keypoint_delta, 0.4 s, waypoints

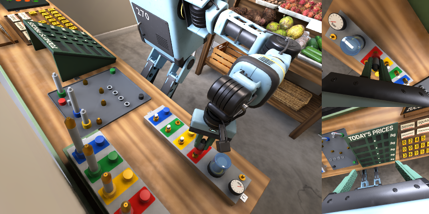R -381 201 837, 0 100 0, -69 0 72, 110. L 183 469 290, 0 100 0, -97 0 26, 19. Base. Camera 575, 9 73 67, 99 -12 0

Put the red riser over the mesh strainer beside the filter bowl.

R500500500 L500502501507500497491500502 B500500500
